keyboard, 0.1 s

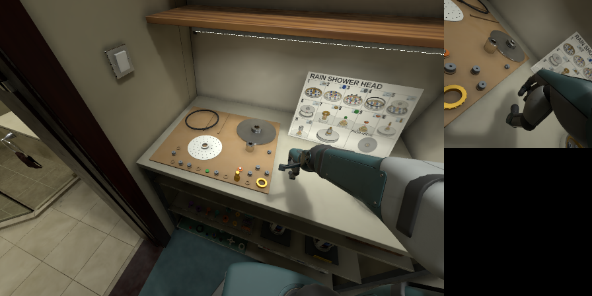R 258 530 398, 1 100 2, 18 -2 98, 13, tips 17 27 107, 17 67 108, 6 44 74. Base. Camera 581, 0 71 70, 100 0 0

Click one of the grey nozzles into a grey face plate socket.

> a23 r1 w2 q3
